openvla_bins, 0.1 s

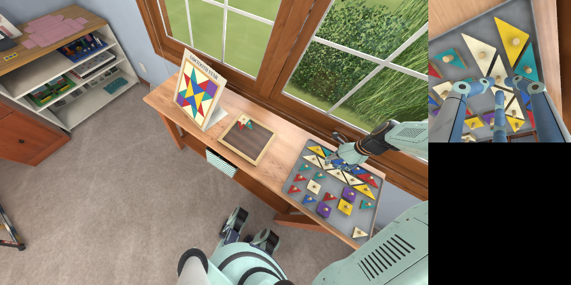R 548 90 662, 0 45 90, 100 -2 1, 21, tips 0 -19 147, 16 9 146, -16 9 147. Base. Camera 689, 0 -44 -90

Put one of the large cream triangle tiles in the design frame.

128 128 128 128 128 128 38 128 128 128 128 128 128 128 128 128 128 128 128
